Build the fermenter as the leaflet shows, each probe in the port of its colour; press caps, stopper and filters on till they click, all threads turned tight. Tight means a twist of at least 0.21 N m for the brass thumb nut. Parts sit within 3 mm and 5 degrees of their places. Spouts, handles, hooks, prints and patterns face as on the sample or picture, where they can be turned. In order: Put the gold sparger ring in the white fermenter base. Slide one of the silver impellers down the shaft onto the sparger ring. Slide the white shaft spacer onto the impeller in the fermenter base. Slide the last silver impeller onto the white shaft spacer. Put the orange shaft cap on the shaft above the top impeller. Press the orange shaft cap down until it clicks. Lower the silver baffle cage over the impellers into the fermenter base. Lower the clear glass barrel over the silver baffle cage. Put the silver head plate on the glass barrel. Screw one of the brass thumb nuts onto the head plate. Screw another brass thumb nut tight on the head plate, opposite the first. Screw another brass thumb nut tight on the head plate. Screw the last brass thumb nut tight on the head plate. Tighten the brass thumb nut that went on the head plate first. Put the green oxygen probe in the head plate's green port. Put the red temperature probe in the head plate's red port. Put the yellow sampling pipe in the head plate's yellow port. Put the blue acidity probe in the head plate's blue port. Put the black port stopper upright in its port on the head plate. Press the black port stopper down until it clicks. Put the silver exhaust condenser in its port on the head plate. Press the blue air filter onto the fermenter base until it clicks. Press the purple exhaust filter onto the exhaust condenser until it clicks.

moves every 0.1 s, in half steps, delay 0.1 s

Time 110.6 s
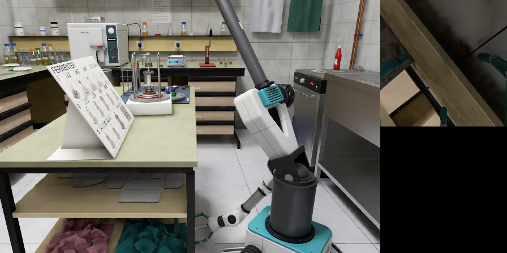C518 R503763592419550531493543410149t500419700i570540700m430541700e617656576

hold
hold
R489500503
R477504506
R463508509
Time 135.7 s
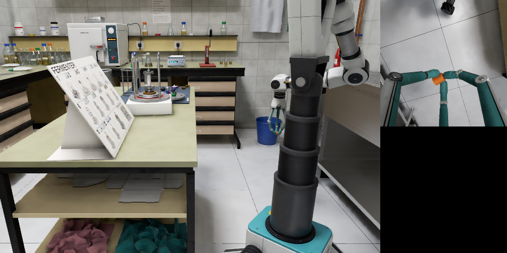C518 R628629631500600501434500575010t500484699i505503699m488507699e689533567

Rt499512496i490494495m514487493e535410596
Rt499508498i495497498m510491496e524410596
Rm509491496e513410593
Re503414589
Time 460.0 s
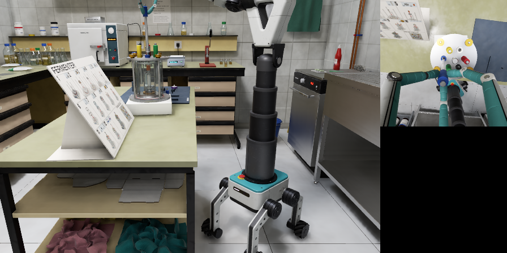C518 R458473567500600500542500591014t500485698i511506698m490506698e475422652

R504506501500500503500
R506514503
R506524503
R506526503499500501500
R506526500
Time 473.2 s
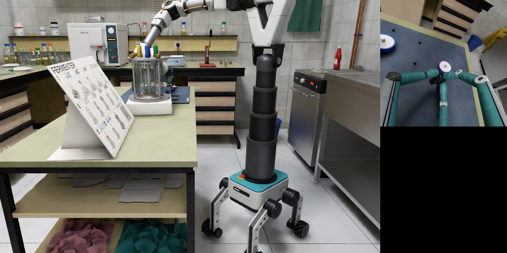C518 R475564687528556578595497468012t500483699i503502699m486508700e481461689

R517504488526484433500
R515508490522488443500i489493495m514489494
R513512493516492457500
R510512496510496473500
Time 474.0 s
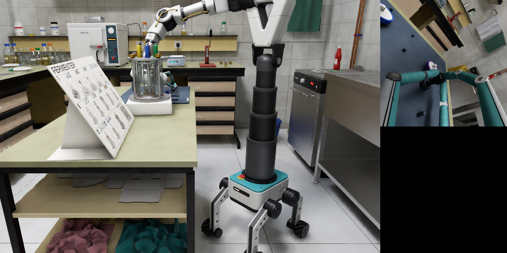C518 R479565686538523590587457474012t500483699i503502699m486508699e475475666

hold
hold
R503498503
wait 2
R504496501
hold
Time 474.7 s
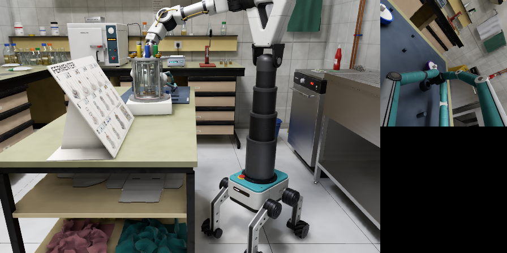C518 R479565686538523590587457474012t500483699i503502699m486508699e475475667

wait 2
R503502500498498493500
R501508501496496487500i490493495
R501512501494496486500
R501514501
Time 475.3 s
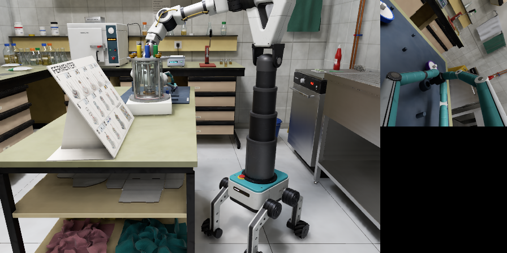C518 R479565686538522590586454475012t500483699i503502699m486508699e475475666

R503514500497498494500
R503514500
R501514499
R501512499
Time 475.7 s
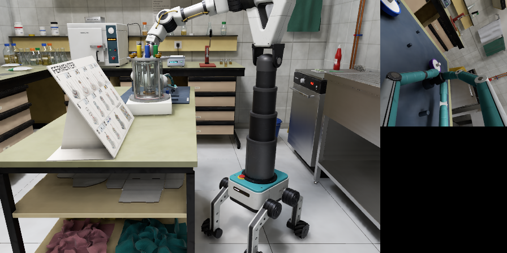C518 R479568686538523590584450478012t500483699i503502699m486508699e476477665

hold
hold
Ri491494496m514488494
R503498500
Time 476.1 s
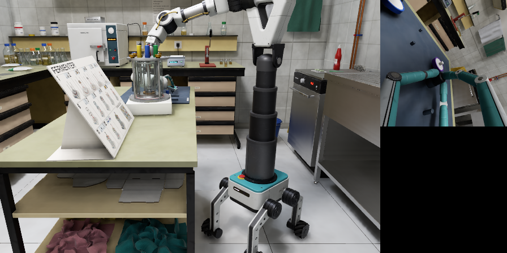C518 R479570686537523590584450478012t500483699i504502699m486508699e476478664

hold
hold
Rt500506498i495497498m507494497
Rt500501500i500500501m500500501
Rt500499500i501500500m499500500
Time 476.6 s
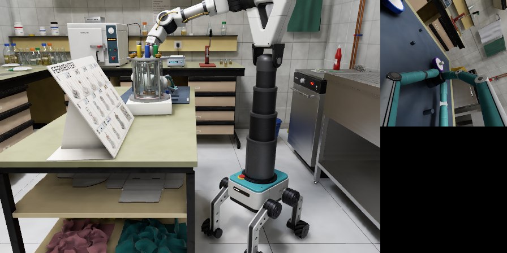C518 R479570686537523590584450478012t500482699i504502699m486508699e476478664

Rt500498500i501501500m499501500
Rt500498500i502501499m499500499
Rt500497500i503501500m498501500
Rt500494500i509505500m495502500
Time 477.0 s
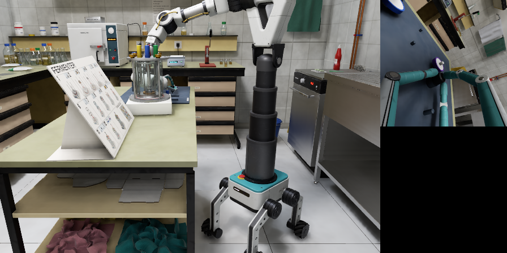C518 R479570686537523590584450478017t500480699i505503699m484509700e476478664

Rt500495500i513508500m496502500
Rt500499500i511507500m499501499
Rt500502500
Rt500503500m501500500
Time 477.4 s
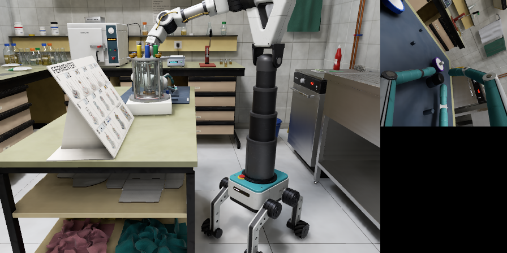C518 R479570686537523590584450478032t500475699i517510699m480511700e476478664

hold
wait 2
R500490492
R497482483t500499500i501500500
R494468477494500500500
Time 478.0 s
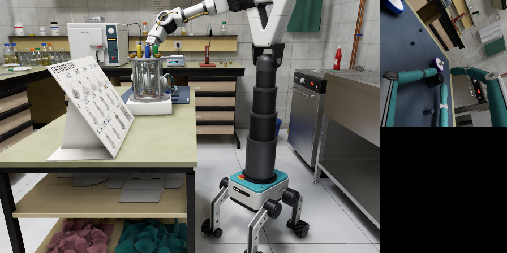C518 R478570686537523590584450478031t500478699i519511699m481511700e476478664

R497460480489498497500
R500460492474496495500
R504466501460492492500
R506472508449490489500
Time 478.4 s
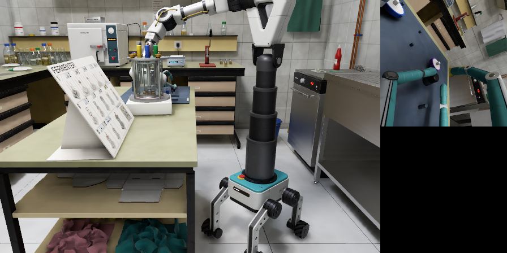C518 R477565683537527589583448482033t500477699i520511699m481511700e475473667

R507476510443486489500
R509480511442482488500
R509482511442480491500
R509484511442478491500
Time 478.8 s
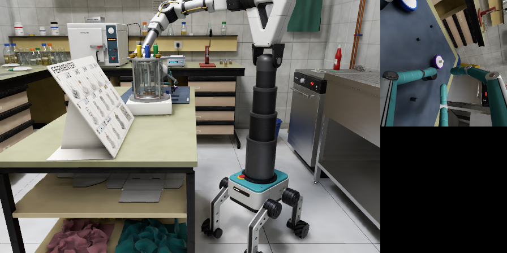C518 R477563684533551580581441504033t500477699i520511699m481511700e479462685

R509484511442476494500
R510484513443474495500
R509486514445474497500
R510486515445472499500
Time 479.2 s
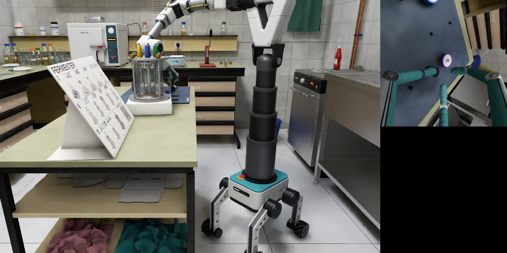C518 R478562685526573563576444534033t500477699i520511699m481511700e490456705

R510488515446470501500
R510488515446468504500
R510488515448466505500
R509490517448466508500e641514584
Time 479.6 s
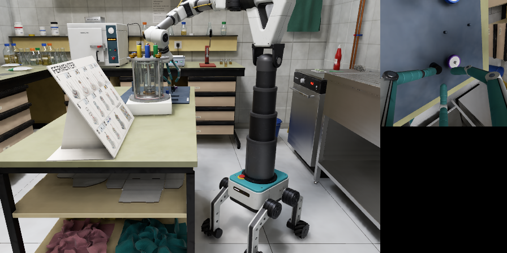C518 R479562686517590541567459561033t500477699i520511699m481511700e508455723

R510490515451464511500
R510492515452466512500
R510494513456468513500
R509494511466474512500
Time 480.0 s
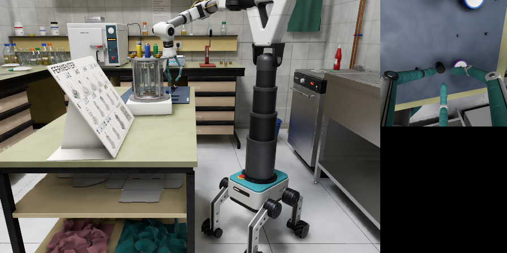C518 R479561687507598516555482582033t500477699i520511699m481511700e531457736

R504496507476482510500
hold
hold
R501498499497498500500
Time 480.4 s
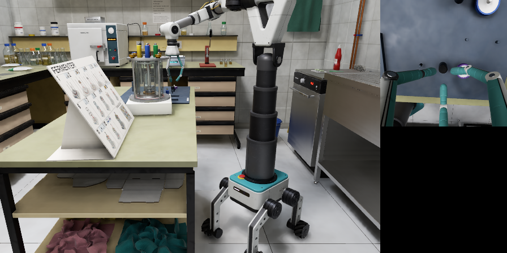C518 R480561688500600501545499589033t500477699i520511699m481511700e545458740

R501498499
hold
hold
R500510497
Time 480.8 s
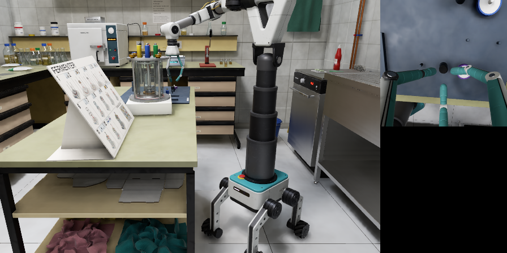C518 R480561688500600500544500590033t500477699i520511699m481511700e546458740

R500526497
R500544497500498500500e479510493
R500554497e474512492
R500550497e474510492
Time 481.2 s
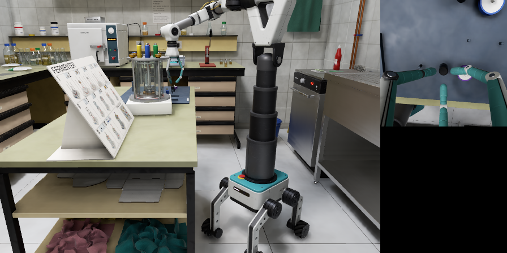C518 R479565687500600500544500590033t500477699i520511699m481511700e544459740

R500538497e479506493
Re487504496
R501508499
hold
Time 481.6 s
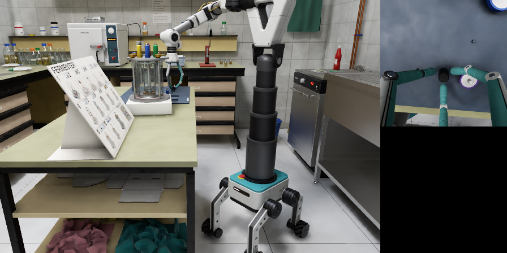C518 R479572687500600500543500590033t500477699i520511699m481511700e541460739

Rt500502500i498499500m502499500
Rt500508500i493497500m504498500
Rt500510500i492496500m504498500
Rt500504500i496498500m504498500
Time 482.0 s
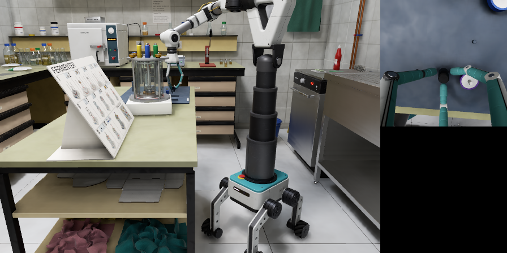C518 R479572687500600499543500590028t500479699i518510699m482510699e541460739

Rt500503500i497498500m504497500
Ri497498499m503498499
Rt500508498i490494497m509495497
Rt500512496i485491494m514492494
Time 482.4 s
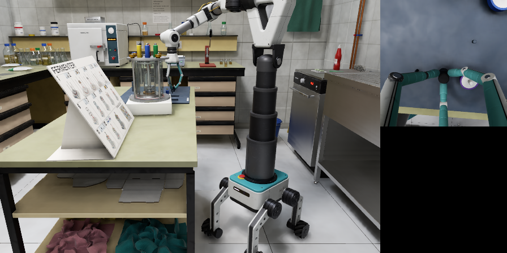C518 R479572687500600499543500590019t500485700i514508700m485508700e541460739

Rt500513495i484491493m516491493
Ri484491493
Ri483490493m516491493
Rt500512496
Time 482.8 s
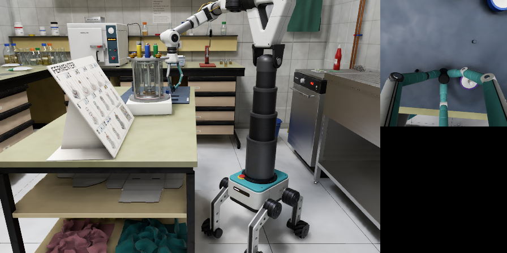C518 R479572687500600499543500590016t500487699i512507699m487508699e541460739

Rt500513496m517490494
Rt500513495i482490492m517490493
Ri482489492m518490493
Rt500514495
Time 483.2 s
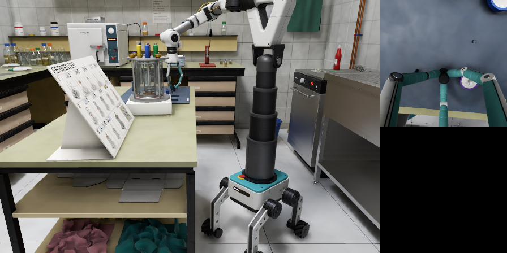C518 R479572687500600499543500590016t500487699i512507699m487508699e541460739

Ri481489492m519490492
R501498496i481488492m519489492
Rt500515495i480488491m520489492
hold
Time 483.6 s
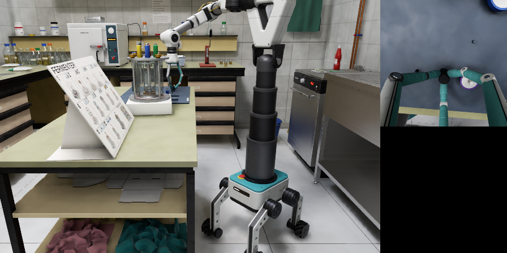C518 R479572687500600499543500590016t500487698i512507699m487508699e541460739

Ri479488491m521489491
Ri479487491m521488491
Rt500516495
hold
R503490497
R503478497
R503452491e510498501
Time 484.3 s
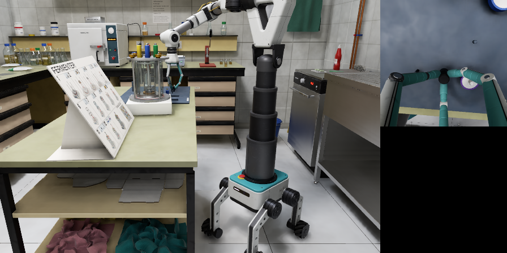C518 R479572687500600500543500590015t500487699i512507699m487508699e541460739

R500422480e514498503
R496398452e494494497
R492388419e466494489
R487388390501500499500e432496478
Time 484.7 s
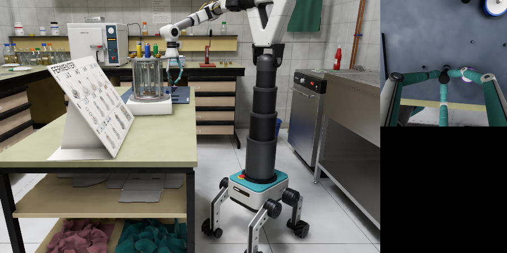C518 R479562684500600499544501590015t500487699i512507699m487508699e543459739

R484392373e408492469
R484398364e393488460
R485404363e385484449
R487406359e380484437
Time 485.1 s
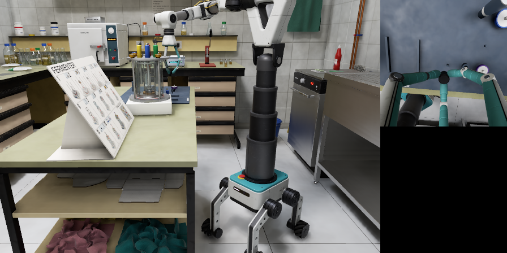C518 R476545666500600500544500590015t500487699i512507699m487508699e530458735

R485408357i478487490
R484408356
R485410357
R487412356
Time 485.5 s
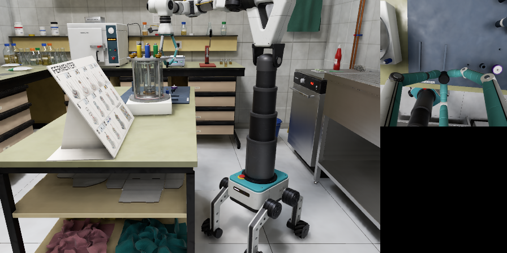C518 R473530643501600500544500590015t500487699i512508699m487508699e509454724

R487412356
R487414356
R485414355500500500500
R487416353e425450374
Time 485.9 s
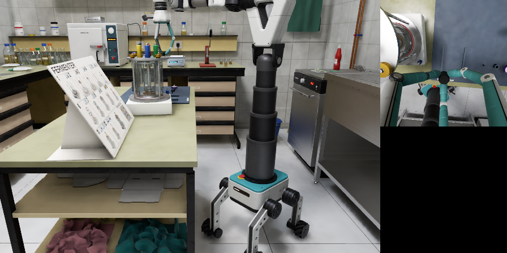C518 R470516620501600500544499590015t500487699i512508699m487508699e491447705

R487420353e434448367
R487440356499500499500e447454371
R490472367
R493504395
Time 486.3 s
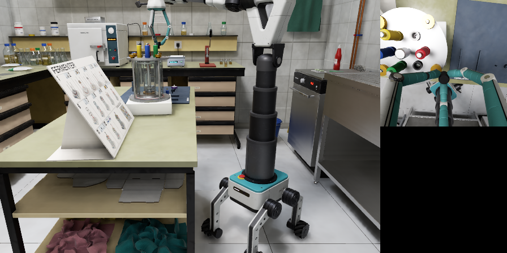C518 R467504596501600501544499590015t500487699i512508699m487508699e478438683

R496526435
R498530470
R501520493m522489491
hold
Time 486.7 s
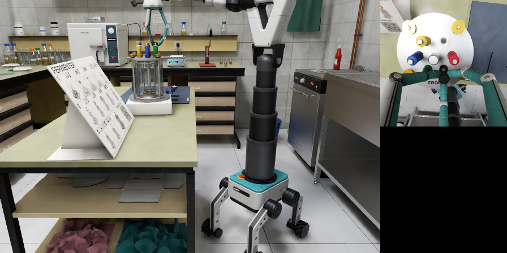C518 R465506583502600501544498590015t500487699i512508699m487508699e474437670

hold
hold
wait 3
R506498500
hold
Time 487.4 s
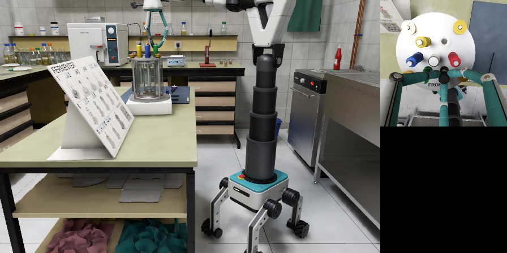C518 R465507582502600500544499590015t500487699i512508699m487508699e474438670

hold
hold
R504504501
R503510503
R503514503
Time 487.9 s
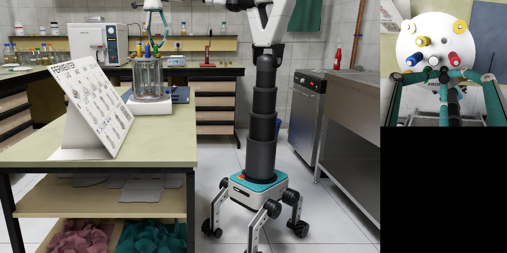C518 R465507583502600500544499590015t500487699i512508699m487508699e474438671

R503516500
R503514500
R504512499
R503508500
